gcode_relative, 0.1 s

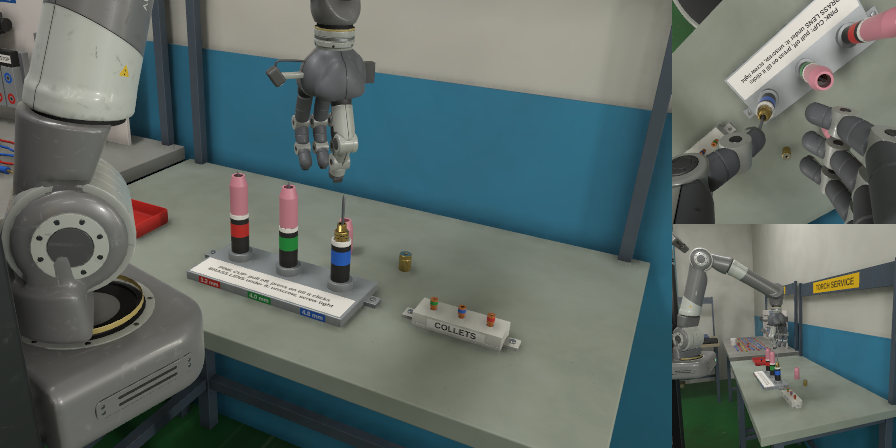R 515 47 227, 0 1 -100, 49 87 1, 36, tips 0 -31 176, 30 28 178, 0 28 178, -30 28 178. Camera -243 -601 570, 70 58 -41, 65 -76 3

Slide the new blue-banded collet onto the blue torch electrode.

G91 G1 X5.4 Y-25.8 Z-1.0 A-0.1 B0.0 C-6.9 S35.9
